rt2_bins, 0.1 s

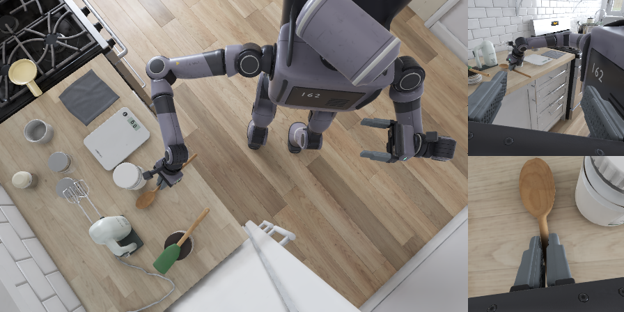R 467 -533 40, 43 -38 -82, -66 -75 0, 10. L 288 107 295, -7 -99 -7, -98 9 -19, 94. Camera 520 -260 1076, -18 -1 -98, -10 100 0

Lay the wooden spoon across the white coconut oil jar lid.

0 127 126 145 128 128 131 255 128 128 128 128 128 128 0
